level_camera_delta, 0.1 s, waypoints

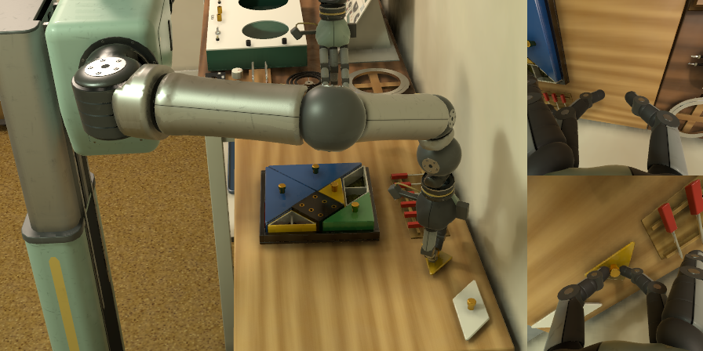R 286 1005 1251, 6 99 11, 48 -13 87, 12, tips 0 -16 145, 23 99 133, 0 13 147, -23 102 129. L 123 882 1739, 0 99 -16, 1 16 99, 29, tips 0 24 145, 23 -103 129, 0 -23 146, -23 -97 134. Camera 1036, -2 55 84, 100 4 0

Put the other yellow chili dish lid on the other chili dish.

R500500500500500500488t500515493i500499501m500477488r500496503 L500500500500500501501t500500500i500501501m500500500r500497496
